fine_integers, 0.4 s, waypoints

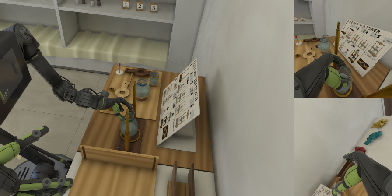R 443 -417 1306, 70 65 -29, 57 -75 -33, 96, tips 15 -12 123, 21 106 124, 4 106 125, -13 107 122, -28 104 102. L 545 50 924, 65 -27 -71, -39 -92 0, 38, tips 15 -19 125, 24 -72 126, 7 -72 125, -10 -43 56, -22 -42 51. Base. Camera 606 -656 1699, 2 73 -68, 100 4 7
44288,-41687,130583,-20730,-4175,-13412,9600,1494,-1204,12306,2111,10567,12423,395,10635,12532,-1255,10671,12162,-2816,10437,10222,54523,5003,92441,27156,-5503,11256,3780,1510,-1925,12455,2372,-7196,12558,658,-7215,12528,-993,-4281,5581,-2191,-4170,5115,0,0,0

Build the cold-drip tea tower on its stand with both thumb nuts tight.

44248,-41691,130587,-20733,-4186,-13417,9600,1492,-1200,12307,2112,10562,12425,393,10631,12533,-1256,10666,12164,-2816,10434,10224,55182,4890,91916,27064,-5579,11234,2331,1706,-3959,12035,2262,-6181,12365,616,-6200,12241,-1021,-4220,5596,-2138,-4130,5114,-1,24,0
